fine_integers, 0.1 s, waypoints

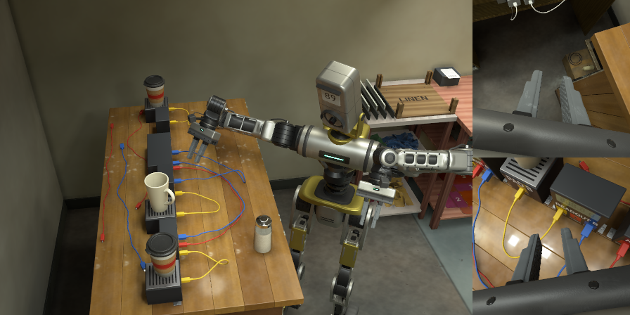R 361 -463 1261, 61 -17 -77, -27 -96 0, 26. L 464 195 1286, 62 1 -78, 1 -100 0, 24. Base. Camera 1650 272 2411, -72 -32 -61, -40 92 0
36140,-46304,126066,28478,-3917,10248,2584,46354,19500,128624,-29646,-166,-10334,2398,0,0,0

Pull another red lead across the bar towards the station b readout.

36509,-49808,125376,27785,-5233,10361,2584,46356,19496,128620,-29640,-168,-10331,2398,0,0,-1
